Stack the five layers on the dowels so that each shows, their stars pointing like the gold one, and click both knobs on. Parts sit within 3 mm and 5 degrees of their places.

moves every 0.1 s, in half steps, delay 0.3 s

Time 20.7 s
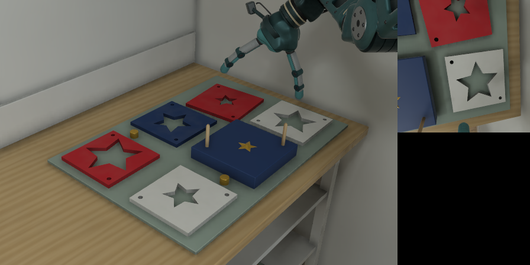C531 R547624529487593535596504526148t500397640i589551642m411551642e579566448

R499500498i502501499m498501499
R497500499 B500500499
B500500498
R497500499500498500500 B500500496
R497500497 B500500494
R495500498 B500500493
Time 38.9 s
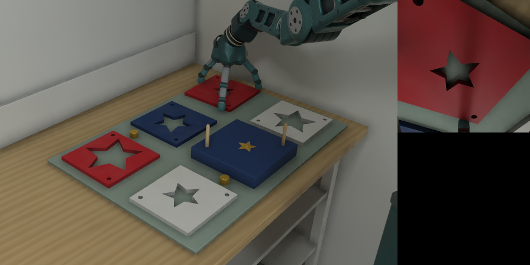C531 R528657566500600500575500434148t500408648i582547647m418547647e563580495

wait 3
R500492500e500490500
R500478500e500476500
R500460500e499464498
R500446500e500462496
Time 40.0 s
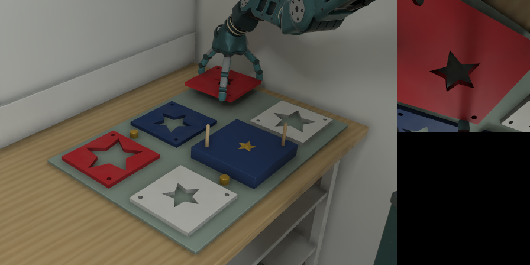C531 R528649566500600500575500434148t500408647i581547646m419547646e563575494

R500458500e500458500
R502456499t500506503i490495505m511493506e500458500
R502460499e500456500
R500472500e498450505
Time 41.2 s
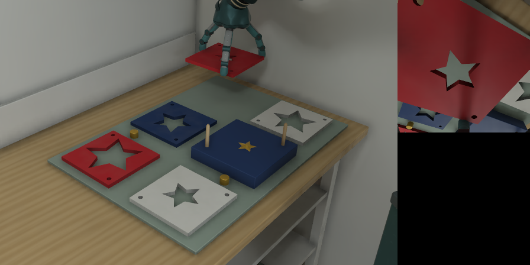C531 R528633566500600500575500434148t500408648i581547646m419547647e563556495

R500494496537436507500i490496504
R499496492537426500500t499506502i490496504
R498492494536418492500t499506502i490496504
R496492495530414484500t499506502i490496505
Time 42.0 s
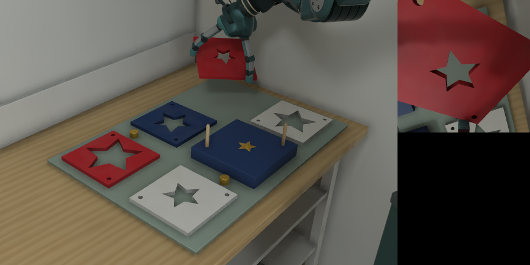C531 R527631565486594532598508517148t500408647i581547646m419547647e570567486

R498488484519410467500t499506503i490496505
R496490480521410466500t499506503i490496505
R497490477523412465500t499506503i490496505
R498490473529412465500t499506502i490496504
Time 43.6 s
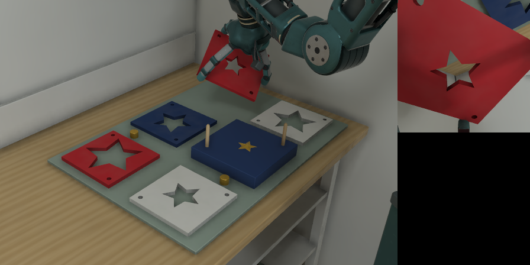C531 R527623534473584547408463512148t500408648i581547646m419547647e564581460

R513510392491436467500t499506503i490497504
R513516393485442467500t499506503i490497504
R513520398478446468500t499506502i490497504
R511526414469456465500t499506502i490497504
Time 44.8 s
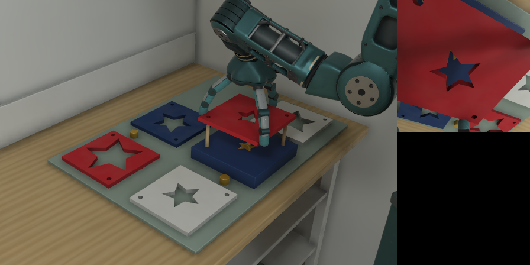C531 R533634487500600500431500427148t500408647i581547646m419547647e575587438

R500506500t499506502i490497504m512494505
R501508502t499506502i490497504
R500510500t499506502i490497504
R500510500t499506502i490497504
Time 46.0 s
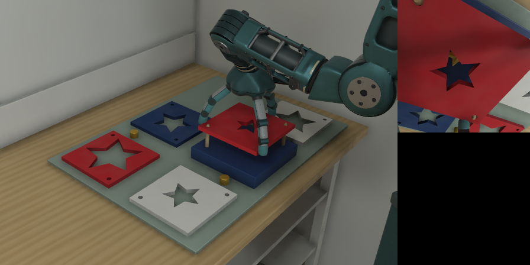C531 R533640487500600500431500428148t500408648i581547646m419547647e576587438

R500532500t499506503i490498504m512494505
R500526500t499506503i490498504m512494505
R499516498t499506503i490498504m512494505
Rt499506502i490498504m512494505
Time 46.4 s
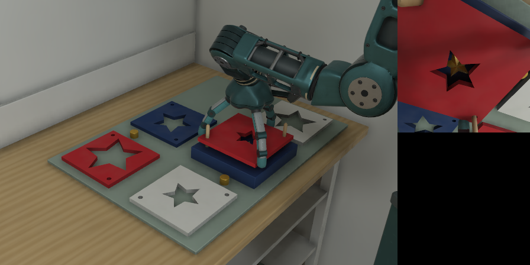C531 R533647487500600500431500428148t500408647i581547646m419547646e576587438

Rt499507502i490498504m512494505
Rt499507502i490498504m512494505
Rt499505502i492498503m509496504
Rt500501501i497499501m503499501
Rt500499500i501500500m499500500
Rt500499499i501501499m499501499
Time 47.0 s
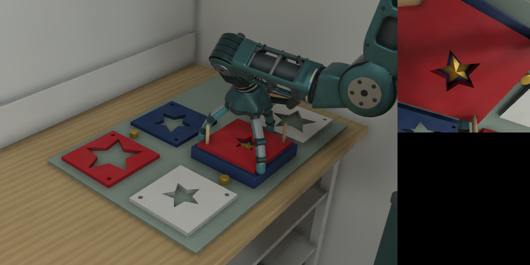C531 R533650487500600500431500428148t500408647i581547646m419547646e576587438

Rt500498499i502501499m499501499
Rt500497498i502501498m498501498
Rt500493495i505503496m495503496
Rt500493495i505503496m495503496
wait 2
R500496500t500499499
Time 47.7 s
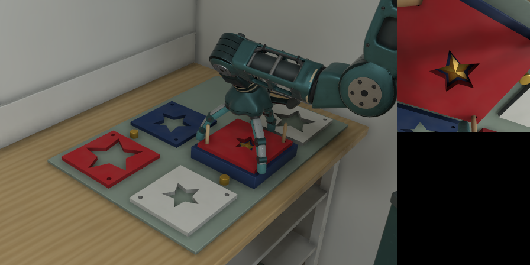C531 R533650487500600500431500428148t500403645i584549644m415549644e576587438

R497474499501500502500
R489452494505500507500
R467438477516500519500
R444440456527504535500
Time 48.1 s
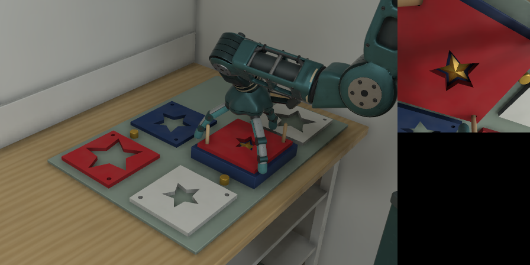C531 R533649487500600500431500428148t500398641i588551641m412551641e576587438

R429452440528512549500
R421466432520518556500
R423480427505530561500
R428490428487542559500
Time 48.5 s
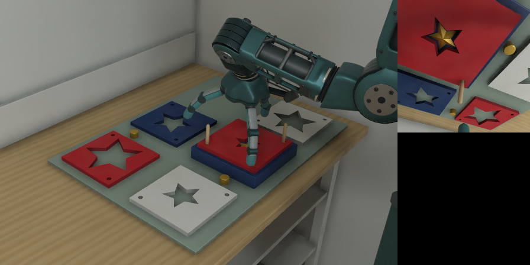C531 R524637481483598514430498429148t500398640i588551641m411551641e580588434

R438498432466556550500
R449504437450566542500
R460510447439572531500
R470512456436574523500
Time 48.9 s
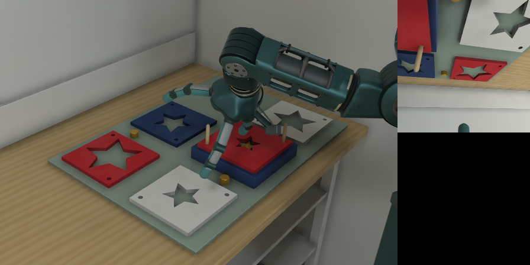C531 R510633469453585523422473443148t500398640i588551641m411551641e587588431

R480514465435576520500
R488516470436576519500
R497518475438578516500
R502520478438578512500
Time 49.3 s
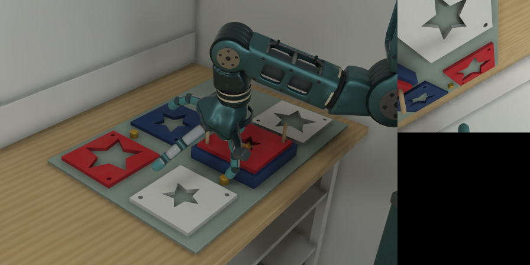C531 R501635456444581518419442509148t500398640i588551641m411551641e583588432

R505522481439580505500
R506522483441580493500
R503522486448574473500
R501520491456564455500
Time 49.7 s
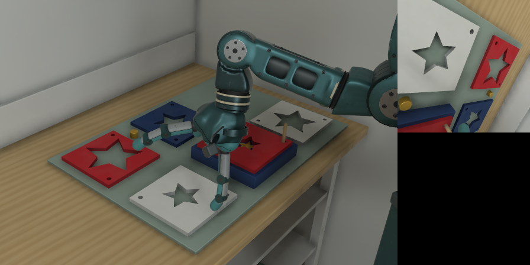C531 R500639451444582514449453572148t500398640i588551641m411551641e584588432

R498518494467550444500
R499518496477538442500
R499518496486526454500
R501520497492520469500
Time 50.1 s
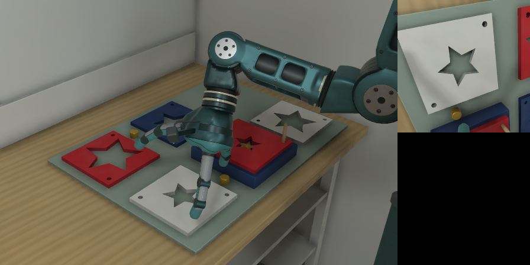C531 R502643448465593508483485598148t500398640i588551641m411551641e579588434

R504514499496512484500
hold
hold
hold
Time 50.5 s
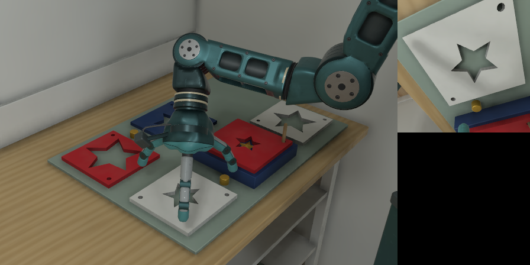C531 R502648447499600500504500600148t500398640i588551641m411551641e565585440

hold
hold
R500512500
R500524500
R501536502
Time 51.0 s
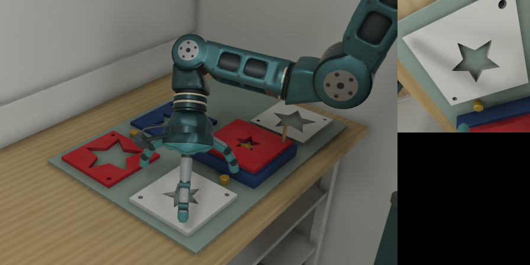C531 R503648447500600500505500600148t500398640i588551641m411551641e564585440

R499540503
R500538500
R500528500
R500516500
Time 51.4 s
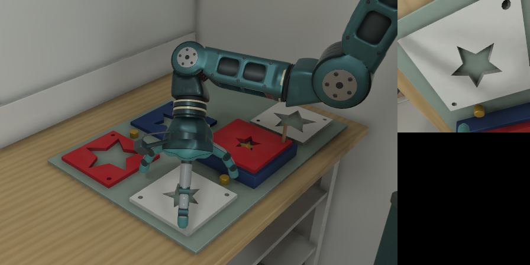C531 R503652447500600500505500600148t500398640i588551641m411551641e564585440

hold
hold
hold
Rt500505504i495497504m505497504
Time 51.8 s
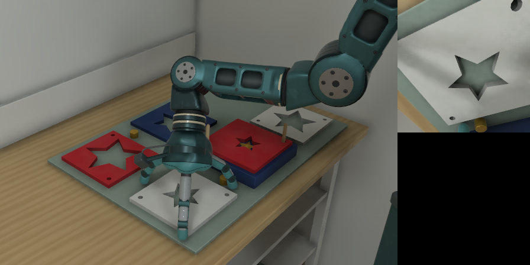C531 R503658447500600500505500600148t500398640i588551641m411551641e563585441

Rt500510508i490495508m510494508
Rt500511508i490494508m510494508
Rt500510507i490494508m510494508
Rt500500499i498499501m502499501
Rt500502500i495497502m507496503
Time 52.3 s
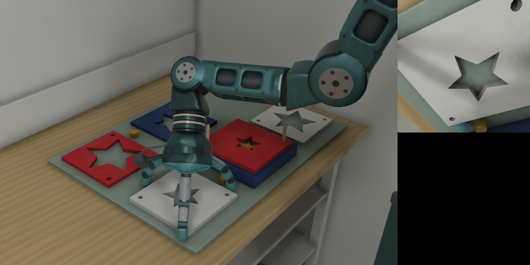C531 R503658447500600500505500600148t500402644i585549644m415549644e563585441

Rt500506501i490495503m511493504
Rt500508503i489494504m513493505
R502490499500498500500
R502466499501496502500
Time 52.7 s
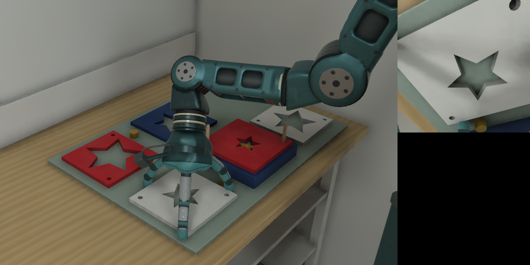C531 R503658447500600500505500600148t500405646i582547647m417548646e563585441

R503448503506490519500
R510440509512482545500
R520442513520470561500
R525444518532458565500
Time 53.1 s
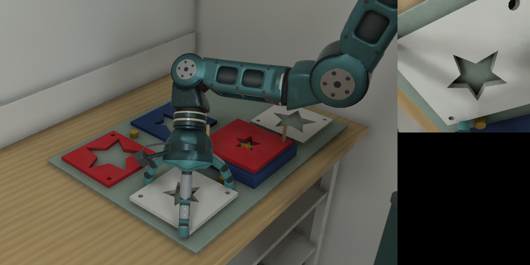C531 R503655447499600500504500600148t500406646i580546647m418547646e564585440

R526450526544448556500
R527456535553440537500
R526462539560436515500
R527466541563432496500
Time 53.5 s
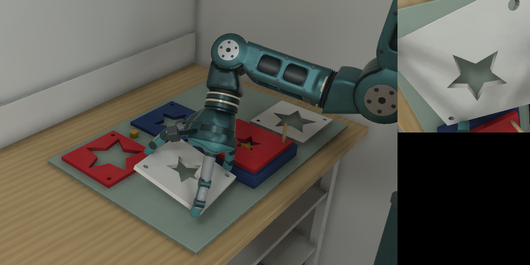C531 R504645450468595507490489599148t500406646i580546647m418547646e583588433

R528472543565432485500i492496504m511492506
R528476543564434477500m511492506
R530480544564436472500t499508503m511492506
R529484545563436468500t499507503m511492506
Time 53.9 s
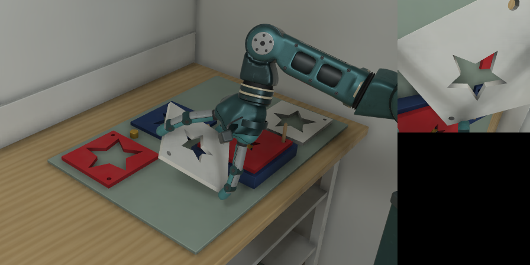C531 R510634458441578520452446570148t500406646i580546647m418547646e593588427

R529490545562436467500t499507503m511492506
R528492543561436463500t499507503m512491506
R528494543557434460500t499507503m512491505
R526496543549434455500t499507503m511491505
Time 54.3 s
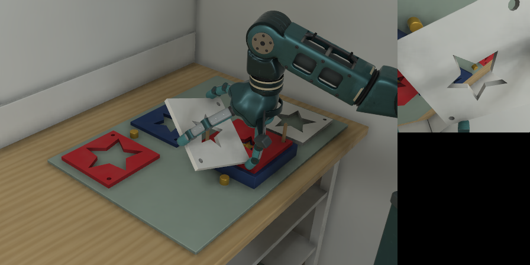C531 R516630467443578528422439512148t500406646i580546647m418547646e594588428

R526498543537436448500t499508503m511492505
R525500540523438445500t499508503m511491505
R519500538509440442500t499508503m511491505
R516502535496442441500t499507503m511491506
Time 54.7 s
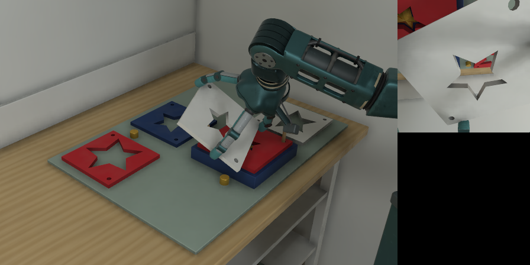C531 R522629476450580534417468454148t500406646i580546647m418547646e597587427

R516504535487444445500t499507503m511491506
R518508534483442451500t499508503i493496503m511491506
R520510533483440462500t499508503m511491506
R518512529484442472500t499508503m511491506
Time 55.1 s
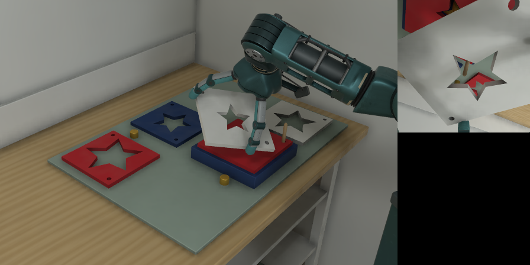C531 R526629483468591526436500423148t500406646i580546647m418547646e591588429

R516516524488452481500t499507503m512491506
R511520517492466486500t499508503m512490506
R508516510494480491500t499508503m512490506
R503508503t499508503i493497503m512490506
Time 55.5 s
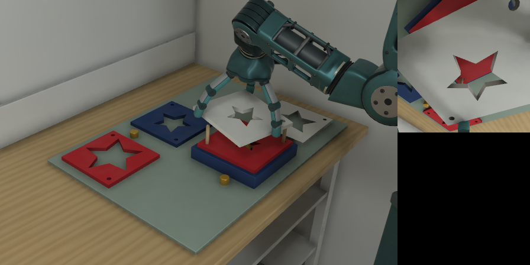C531 R531631490494600505479504402148t500406646i580546647m418547646e583588433

Rt499508503i493497503m512490506
Rt499508503i493497503m512490506
Rt499508503i493497503m512490506
R500502500t499508504i493497503m512490506
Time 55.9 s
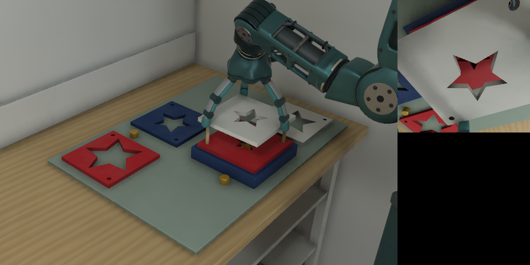C531 R533634493500600500496500400148t500406646i580546647m418547646e582588434

R502506499t499508504i493497503m512490506
R502508499498502501500t499508504i494497503m512490506
R502508499t499508503i494497503m512490506
R500508500t499508503i494497503m512490506
R500510500t499508503i494497503m512490506
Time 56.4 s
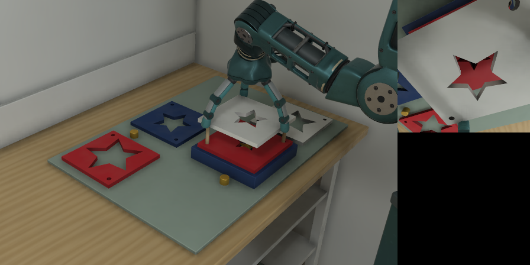C531 R533635493500600500495500400148t500406646i580546647m418547646e582588434

R500516500t499508503i494497503m512490506
R500524500t499508503i494497503m512490506
R500532500t498508503i494497503m512490506
R500538500t498508504i494498503m512490506
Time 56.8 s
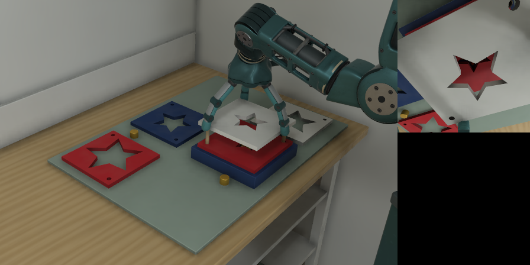C531 R533637492500600499495499400148t500406646i580546647m418547646e583588434

R500540500t498508504i494498503m512490506
R500536500t498508504i494498503m512490506
R500524500t498508503i494498502m512490506
R500510500t498508503i494498502m512490506
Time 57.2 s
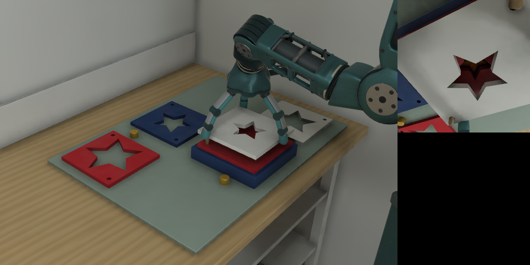C531 R533643493500600499494499400148t500406646i580546647m418547646e583588433

Rt498508503i494498502m512490506
Rt498508503i494498503m512490506
Rt498508503i494498503m512490506
Rt499504502i497499502m506495504
